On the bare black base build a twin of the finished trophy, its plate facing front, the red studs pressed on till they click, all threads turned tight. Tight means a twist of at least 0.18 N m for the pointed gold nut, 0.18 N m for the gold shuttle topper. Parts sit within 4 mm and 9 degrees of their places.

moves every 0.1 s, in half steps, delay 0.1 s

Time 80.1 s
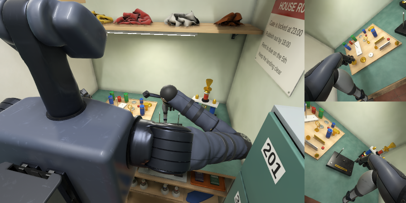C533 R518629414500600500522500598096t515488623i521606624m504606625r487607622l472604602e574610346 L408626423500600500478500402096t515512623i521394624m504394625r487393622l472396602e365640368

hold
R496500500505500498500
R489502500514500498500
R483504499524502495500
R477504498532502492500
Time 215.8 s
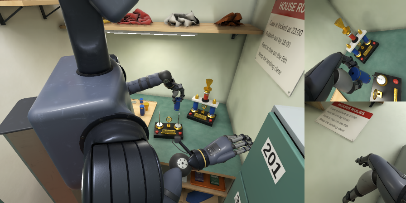C533 R574615346581553523552416514096t515488623i521606624m504606625r487607622l472604602e483635265 L538638462500600501421500438030t515477624i524432625m506431625r490457556l478458551e442613447

L522508470499500497500
L520512474
L511516485
L504516495
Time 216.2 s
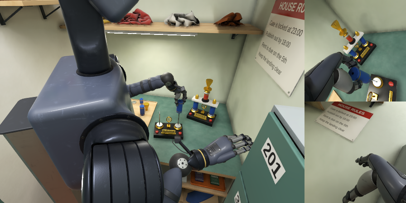C533 R574615346581554523552416514096t515488623i521606624m504606625r487607622l472604602e483635265 L542640457501600501421501438030t515477624i524432625m506431625r490457556l478458551e445616445

L501514498
hold
hold
hold
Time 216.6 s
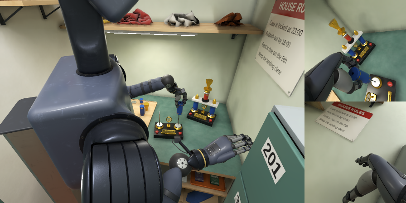C533 R573615346581553523551415514096t515488623i521606624m504606625r487607622l472604602e483635265 L542642457501600501421501438030t515477624i524432625m506431625r490457556l478458551e445616444

hold
L500524500
L500552500
L500572500
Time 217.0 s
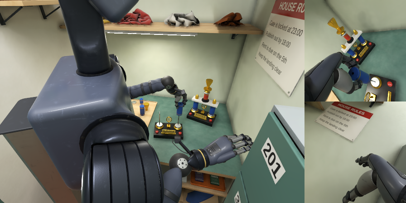C533 R573615346581553523551415514096t515488623i521606624m504606625r487607622l472604602e483635265 L542648457500600501421501438030t515477624i524432625m506431625r490457556l478458551e444618442

L500580500
L500576500
L500564500
L500544500t501484496i498508498
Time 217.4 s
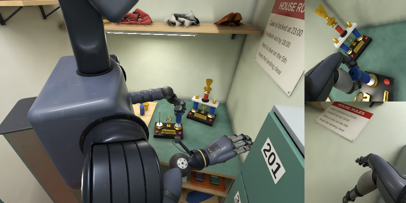C533 R573615346581553523552416514096t515488623i521606624m504606625r487607622l472604602e483635265 L542663457501600501421501438030t515477624i524432625m506432625r490457556l478458551e442621437

L498528499t501486497i499506499m500506498
L500520500
L500516500
L500508500
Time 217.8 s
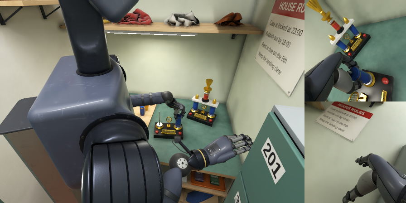C533 R573615346581553523552415514096t515488623i521606624m504606625r487607622l472604602e483635265 L542669457501600501421501438030t515477624i524432625m506432625r490457556l478458551e442622435

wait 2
L500502500t501489498i499505499m500505499
Lt500496499i500502499m500502499
Lt500501500i500499500m500499500
Lt500502500i500498500m500498500
L500500500t500503500i500497500m500497500
Lt500504500i500496500m500496500
Lt500506500i500493500m500493500r500502504l500502504
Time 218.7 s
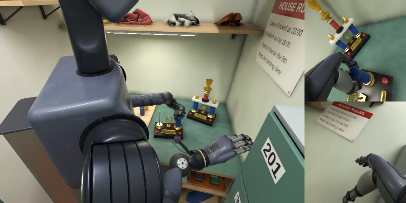C533 R574615346581553523552416514096t515488623i521606624m504606625r487607622l472604602e483635265 L542669457501600501421501438036t515480624i524429625m506428625r490457556l478458551e442622435

Lt500504500m500495500r500501503l500501503
Lr500502506l501502506
Lr500500504
Lr500500504l500500503
